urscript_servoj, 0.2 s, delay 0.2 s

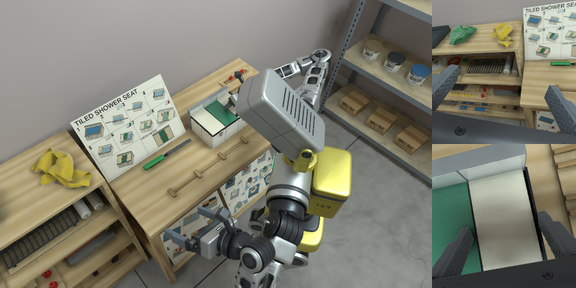R joints 73 103 -86 137 -126 69 76, 336 -431 115, 42 -27 -87, -54 -84 0, 82. L joints 26 67 52 142 -81 99 6, 297 304 430, 89 -28 -37, -42 -81 -41, 110. Torso joints 446. Base. Camera 143 596 1196, 15 -57 -80, -96 -26 0
servoj([1.2712, 1.7978, -1.4995, 2.3836, -2.2057, 1.2031, 1.3217]) # right
rq_move(64) # right
servoj([0.4614, 1.1720, 0.9057, 2.4866, -1.4093, 1.7261, 0.1014]) # left
rq_move(0) # left
set_torso([0.446])
set_base([0.000, 0.000, 0.0000])

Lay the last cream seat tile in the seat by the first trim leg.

servoj([1.2917, 1.8106, -1.4581, 2.3860, -2.1505, 1.2328, 1.2851]) # right
servoj([0.4615, 1.1713, 0.9066, 2.4864, -1.4088, 1.7270, 0.1010]) # left
set_base([0.000, 0.000, 0.0004])
